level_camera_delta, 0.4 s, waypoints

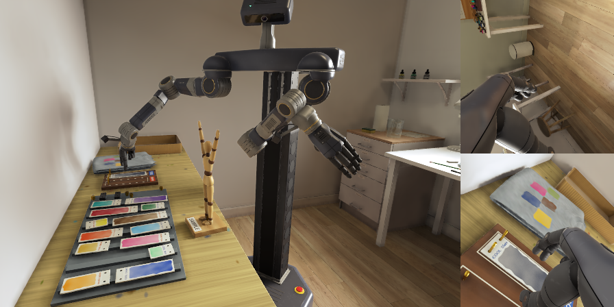R -533 453 1350, -5 100 3, -44 -5 90, 57, tips 15 12 124, 24 85 126, 6 82 126, -10 40 65, -21 39 59. L 337 257 822, 63 65 43, -31 -29 90, 96, tips 15 12 123, 21 -106 124, 4 -106 125, -13 -107 122, -28 -104 102. Base. Camera 533, 0 27 96, 100 -1 0

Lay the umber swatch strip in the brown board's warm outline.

R549498410500423499499t500500499i500497499m501500500r500500501l500500500 L500500500500500500500 B500500500
